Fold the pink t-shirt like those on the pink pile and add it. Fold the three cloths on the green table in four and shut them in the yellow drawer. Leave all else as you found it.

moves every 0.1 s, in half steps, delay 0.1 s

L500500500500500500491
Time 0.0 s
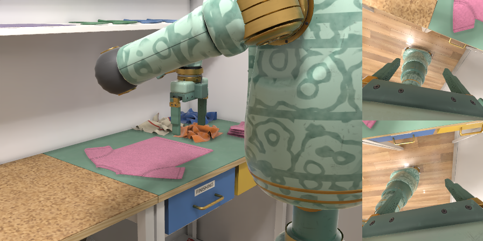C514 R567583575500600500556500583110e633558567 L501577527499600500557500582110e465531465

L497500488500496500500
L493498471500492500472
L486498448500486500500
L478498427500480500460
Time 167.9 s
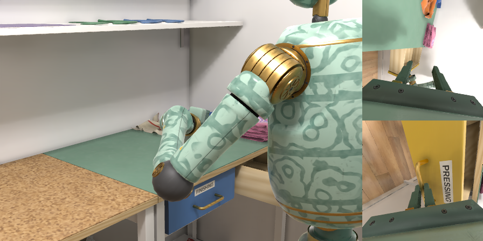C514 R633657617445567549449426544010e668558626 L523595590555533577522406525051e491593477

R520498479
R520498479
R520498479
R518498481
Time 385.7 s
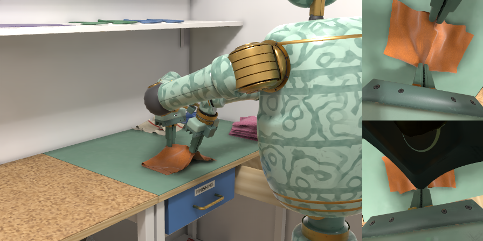C514 R508617603472592527570500572002e583564628 L488618621500600500430500428002e482561549

R500464500 L500464500
R500454500 L501454498
R500450500 L500450498
R502450500 L500450500
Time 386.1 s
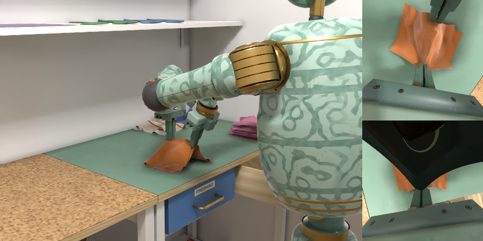C514 R508609603472592527569500572002e582558630 L488609621499600501430500428002e480556549

R500452498 L500450500
R500450498 L500450500
R501450498 L500452498
R502452500 L501452498
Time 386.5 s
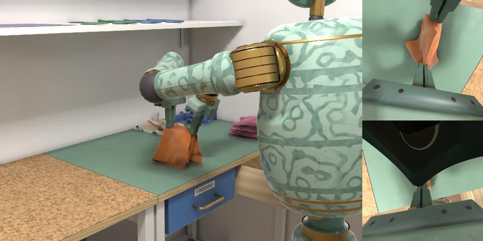C514 R508598603472592527569500572002e580551631 L488598621499600501430500428002e479550550

R500460500 L502460500
R500472500 L500472500
R500486500 L500484500
hold
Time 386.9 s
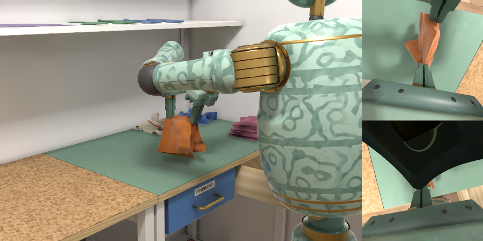C514 R508590603472592527570500572002e579547632 L488591621500600500430500428002e478546550

hold
hold
hold
hold
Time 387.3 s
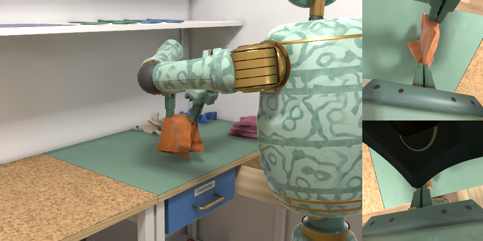C514 R508590603472592527570500572002e579547632 L488591621499600500430500428002e478546550

hold
hold
hold
hold
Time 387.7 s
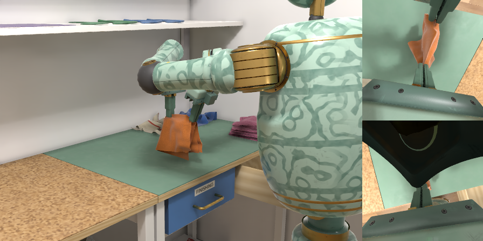C514 R508590603472592527570500572002e579547632 L488591621499600500430500428002e478546550

hold
hold
hold
hold
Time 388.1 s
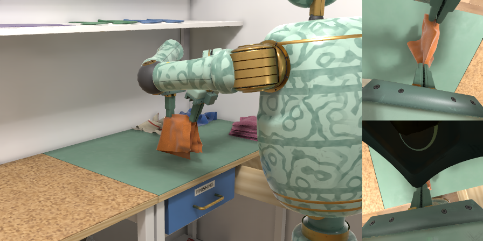C514 R508590603472592527570500572002e579547632 L488591621499600500430500428002e478546550

hold
R507496502500494500500 L504498499500492500500
R514496507500486498500 L505496497500484500500
R521496511498476499500 L507492494500478500500
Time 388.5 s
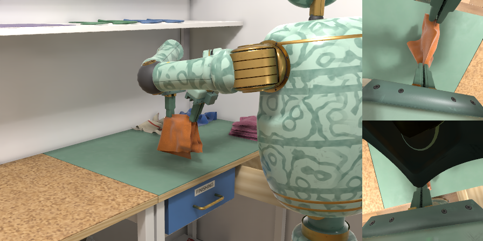C514 R508590603471592526567500574002e581547633 L488591621500600500433500426002e478546550

R526494514498470499500 L511492493500470498500
R527494518500468498500 L513492493498468499500
R527496518500468498500 L512494491498468499500
R525498519500468498500 L512496491500466500500
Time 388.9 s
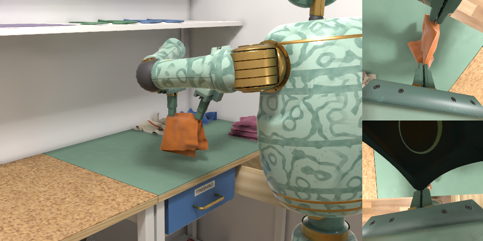C514 R514589607468593518549500587002e590550639 L490589620500600500451500413002e477543549

R525500519499468496500 L512498491500466500500
R525500521499468496500 L514500490500468500500
R524500521500466498500 L516498490500468500500
R523500519500466498500 L516498490500466500500
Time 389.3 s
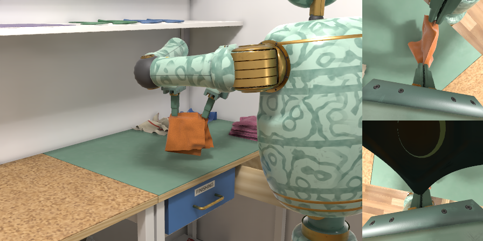C514 R519589611466594509526500597002e599554643 L493589618500600500474500403002e475541548

R521498520499468496500e533518509 L516498490500466498500
R521500520499468496500 L518498488498468499500
R519500520500468498500 L518500490498468500500
R519500520500468498500 L520500491500468500500
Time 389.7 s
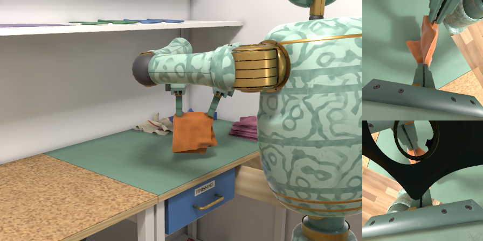C514 R524589616466594500501500600002e606557645 L497589616501600500499500400002e475539547

R517498521501466498500 L522498489500466500500
R517500521501466498500 L522498489500466500500
R517500519501468498500 L522498489500468500500
R515500519501468498500 L522498491498468500500
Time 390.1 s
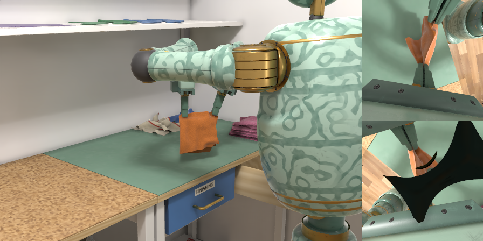C514 R527589620469595492476500597002e611558646 L501589614500600500525500403002e474537546

R513498520501468498500 L524498490498468500500
R513500520501468496500 L526498490500468500500
R513500520501466496500 L526498490500466500500
R512498518501466498500 L527500492500466500500
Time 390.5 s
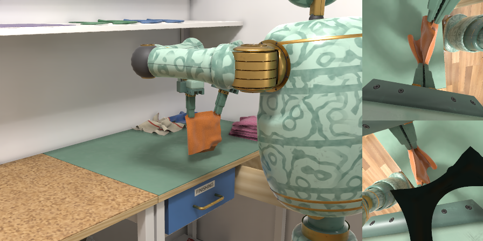C514 R530589625474595486453500588002e612558647 L507589612500600500548500412002e474534547

R512498518502468500500e502508500 L527500493500468500500
R510500516501468498500 L529498493500468500500
R508500515501466498500 L529498493498466499500
R508498515501468498500 L529498493500468498500
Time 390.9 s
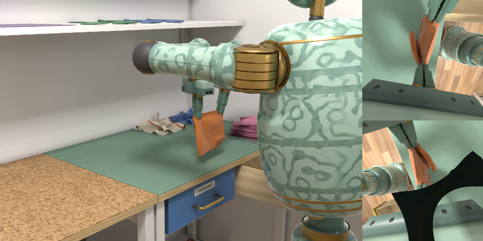C514 R532589629479596480432500573002e612559647 L513589610500600500568500427002e476531549

R510500514501468498500 L531500493500468500500
R508500515502468500500 L532498495500468500500
R508498515502468500500 L532498496498468500500
R507498513504468499500 L532498496498466500500
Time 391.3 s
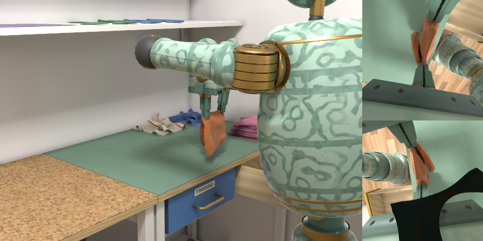C514 R534589632486596477416500554002e611558647 L519589609500600500584500446002e478527551

R505498511504466499500 L533498498500466500500
R504498509502466500500 L533498498500468500500
R504500509502468500500 L533498498500468500500
R504500507502476500500 L527498500500474500500
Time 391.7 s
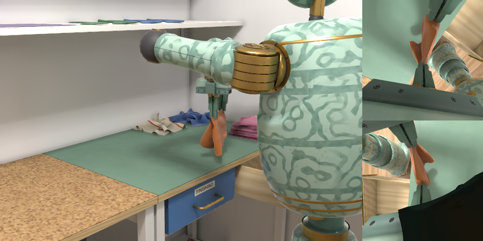C514 R535589634492597476405500531002e608557646 L526589609500600500595500469002e481524554

R503498503502482500500 L520500499500482500500
R500498502502490500500 L510500500
L504498499
hold
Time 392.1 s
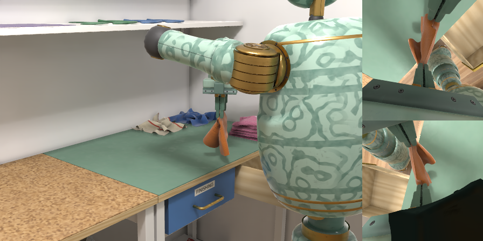C514 R535589635495597476402500520002e607556646 L530589609500600500598500480002e483523555

hold
hold
L500500500500498500500 B500500498
B500500490
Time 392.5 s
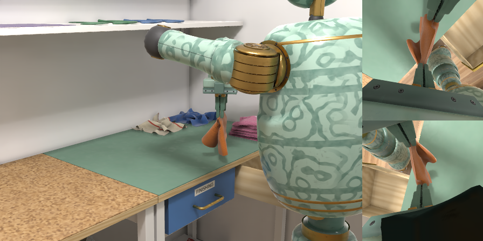C514 R535589635495597476402500520002e607556646 L530589609500600500598500479002e483522556

B500501477
B500501462
B500501450
B500501440
